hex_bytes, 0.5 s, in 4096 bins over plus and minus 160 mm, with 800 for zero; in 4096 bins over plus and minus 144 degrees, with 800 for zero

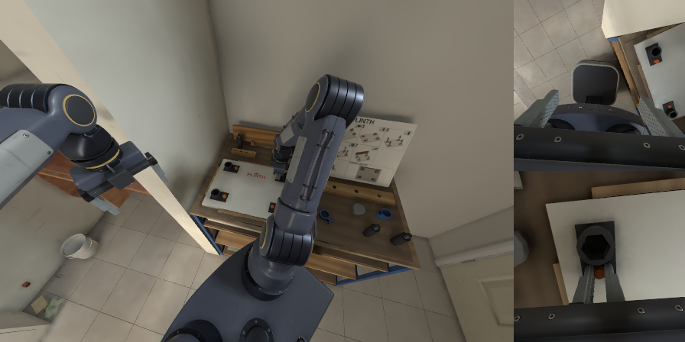R 107 680 499, 0 100 0, -24 0 -97, 13. L -285 361 213, 0 100 0, 69 0 73, 110. Base. Head -46 52. Camera 727, 0 79 61, 100 0 0

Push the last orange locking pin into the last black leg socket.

800800800800800800B94800800800800800800000800800800800800
